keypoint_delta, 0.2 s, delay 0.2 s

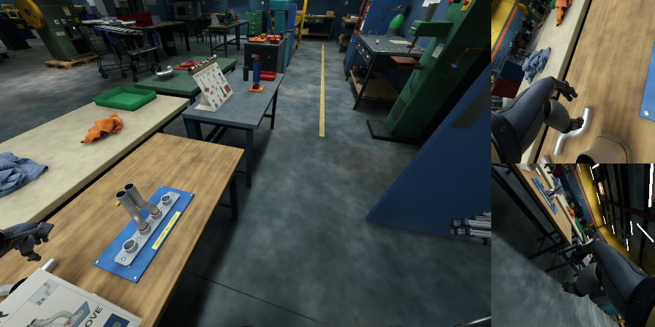R 574 456 229, -18 84 51, -89 -36 29, 44, tips 15 17 124, 24 76 126, 6 76 125, -10 41 66, -21 39 59. L -629 565 240, -15 98 -9, 52 0 -85, 44, tips 14 -17 124, 24 -76 125, 7 -76 126, -10 -40 66, -21 -39 60. Base. Head -10 42. Camera 1449, 0 67 74, 100 0 0

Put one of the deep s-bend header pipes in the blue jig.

R500500500496498501504502499t500500500i500501500r500500500l500500500 L457536453492499495494498506t500500500i500500500r500500500l500500500
